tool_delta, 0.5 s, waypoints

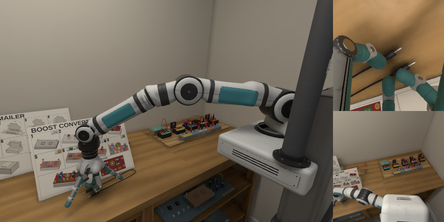R -283 533 637, 1 100 -1, -73 2 68, 21, tips 0 -18 132, 111 -36 131, 11 15 133, -11 15 132, -112 -36 130. Base. Camera 570, 1 28 96, 100 -4 0

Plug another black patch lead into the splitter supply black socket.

R505502503500500500501t500500500i502499498m500500500r500500500l498499498 B500500500
